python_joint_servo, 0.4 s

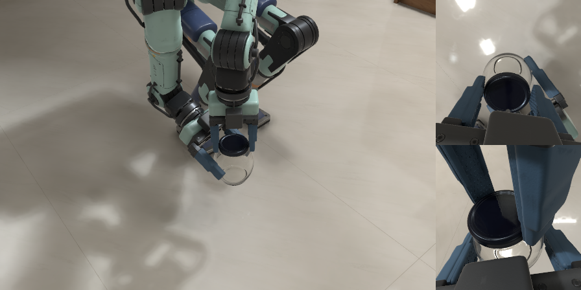R joints 21 85 -14 102 -30 -85 -14, 311 -214 221, 86 18 -48, 20 -98 0, 87. L joints -41 91 -8 51 -23 43 19, 320 -218 279, -1 -1 -100, -61 -79 1, 65. Torso joints 9. Camera 862 -649 898, -60 44 -67, 61 79 -4
right.servo_j([0.370, 1.477, -0.248, 1.783, -0.526, -1.481, -0.245])
right.gripper.move(0.087)
left.servo_j([-0.714, 1.592, -0.144, 0.884, -0.404, 0.747, 0.326])
left.gripper.move(0.065)
torso.move(0.009)

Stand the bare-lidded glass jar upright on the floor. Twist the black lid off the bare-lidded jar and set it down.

right.servo_j([0.372, 1.479, -0.231, 1.791, -0.493, -1.492, -0.253])
right.gripper.move(0.078)
left.servo_j([-0.766, 1.584, -0.266, 0.917, -0.226, 0.708, 0.902])
left.gripper.move(0.055)
